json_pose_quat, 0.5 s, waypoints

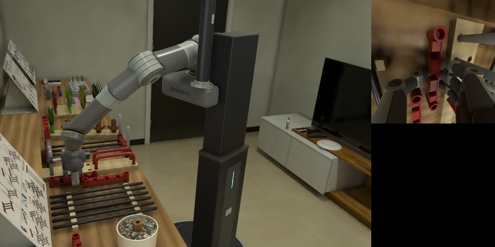R 344 496 32, 34 -16 -93, 83 -41 37, 23, tips 0 -24 176, 30 22 178, 0 22 178, -30 23 178. Base. Camera -872 1225 846, 59 -72 -36, -75 -65 6
{"arm": {"position": [0.344, 0.496, 0.032], "rotation": [0.160, 0.832, 0.521, 0.101], "gripper": 0.023, "thumb": [0.000, -0.024, 0.176], "index": [0.030, 0.022, 0.178], "middle": [0.000, 0.022, 0.178], "ring": [-0.030, 0.023, 0.178]}, "base": [0.000, 0.000, 0.000]}

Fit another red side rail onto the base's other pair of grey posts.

{"arm": {"position": [0.345, 0.495, 0.032], "rotation": [0.162, 0.832, 0.520, 0.102], "gripper": 0.006, "thumb": [0.000, -0.016, 0.174], "index": [0.030, 0.018, 0.177], "middle": [0.000, 0.018, 0.177], "ring": [-0.030, 0.018, 0.177]}}
